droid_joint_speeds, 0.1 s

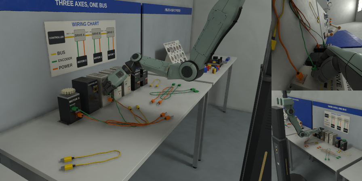R joints 12 18 80 48 -71 -121, 711 14 98, 67 -1 -74, 2 100 1, 5, tips 23 40 148, 21 74 150, 8 54 76, -14 52 67. Torso joints 754. Base. Camera 7 1008 521, 43 -84 -32, -89 -46 0

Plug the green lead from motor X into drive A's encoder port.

[0.00, -0.12, 0.18, 0.01, 0.01, 0.14, 0.95, 0.000, 0.000, 0.000, 0.000, 0.000, 0.000, 0.000, 0.000, 0.000, 0.000, 0.000, 0.000, 0.000, 0.000, 0.000, 0.00]
